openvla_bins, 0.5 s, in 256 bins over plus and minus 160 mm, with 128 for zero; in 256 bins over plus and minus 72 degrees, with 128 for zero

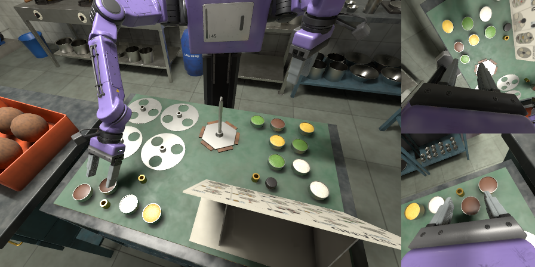R -310 137 580, -28 95 16, -90 -32 31, 72. L 277 -167 527, 7 65 76, -77 52 -37, 45. Camera 613, -5 -63 -78

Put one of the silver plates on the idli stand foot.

128 128 128 128 128 128 195 63 135 172 113 155 147 123
